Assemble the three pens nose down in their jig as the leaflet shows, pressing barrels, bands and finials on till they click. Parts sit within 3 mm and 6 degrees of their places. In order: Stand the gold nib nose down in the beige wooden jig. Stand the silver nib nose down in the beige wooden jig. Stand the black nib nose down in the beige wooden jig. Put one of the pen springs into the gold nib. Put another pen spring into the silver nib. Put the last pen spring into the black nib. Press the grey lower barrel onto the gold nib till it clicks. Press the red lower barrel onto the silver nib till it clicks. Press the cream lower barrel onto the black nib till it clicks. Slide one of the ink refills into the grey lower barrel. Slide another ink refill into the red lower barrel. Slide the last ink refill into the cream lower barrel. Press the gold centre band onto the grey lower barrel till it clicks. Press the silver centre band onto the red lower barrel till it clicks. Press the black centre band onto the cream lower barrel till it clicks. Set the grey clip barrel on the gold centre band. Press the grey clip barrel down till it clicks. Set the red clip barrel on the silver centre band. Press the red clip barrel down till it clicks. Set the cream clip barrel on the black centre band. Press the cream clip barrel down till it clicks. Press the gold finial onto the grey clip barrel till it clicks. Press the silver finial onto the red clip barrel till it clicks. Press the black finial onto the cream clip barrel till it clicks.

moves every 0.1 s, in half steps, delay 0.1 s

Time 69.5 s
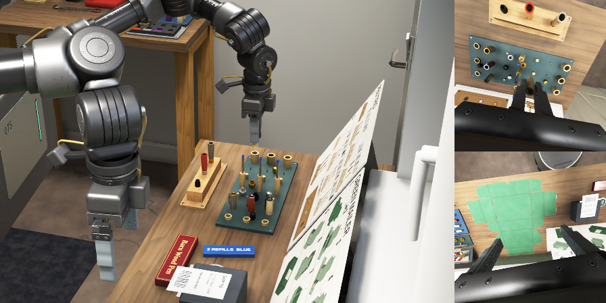C530 R462666456500600500514500599110e399601457 L513722642501600500526500597015e467637681

L388496458e476486530
L391506458e484494518
L398514460
L414534464
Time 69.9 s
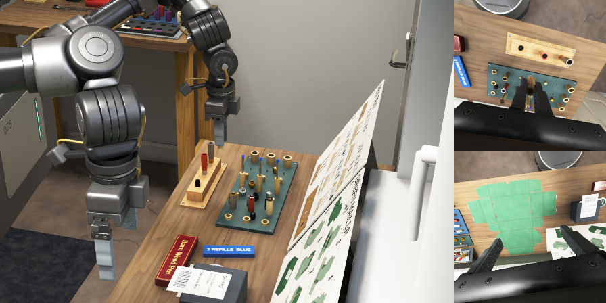C530 R462666456500600500514500599110e399601457 L491723634501600500526500597015e463635686

L437554473
L462560484
L483550494
L496530499
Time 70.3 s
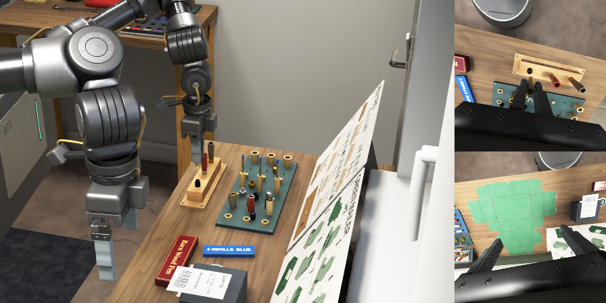C530 R462666456500600500514500599110e399601457 L482733631500600500526500597015e466641685

hold
hold
L499498499
hold
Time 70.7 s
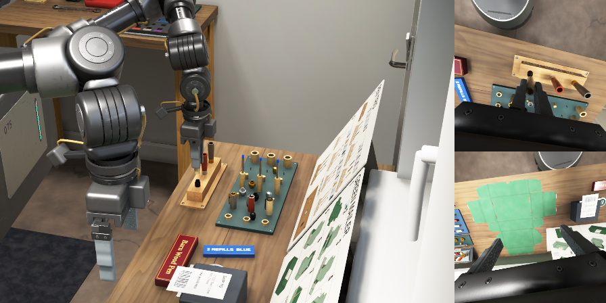C530 R462666456500600500514500599110e399601457 L482734631500600500526500597015e467642685

L500508500
L500522500
L501528499
L503524500
